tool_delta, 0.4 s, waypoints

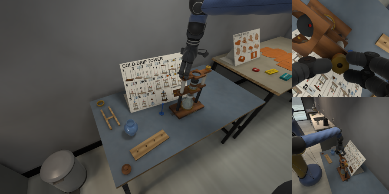R 227 443 652, 0 100 -1, -46 -1 -89, 19, tips 0 -24 159, 15 18 160, -15 16 159. Base. Head -10 43. Camera 775, 0 69 73, 100 0 0

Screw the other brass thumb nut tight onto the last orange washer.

R499501501500500590485t500506498i500497498m500499500 B500500500
